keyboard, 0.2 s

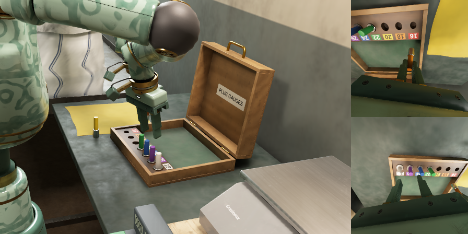R -32 478 1049, 15 98 14, -68 0 74, 40. L -46 495 1258, 33 94 5, -17 0 99, 13. Base. Camera 1426, 3 39 92, 100 -7 0

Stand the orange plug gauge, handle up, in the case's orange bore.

R> d1 r1 s2 L> a25 f6 s34 q2 j1 x13
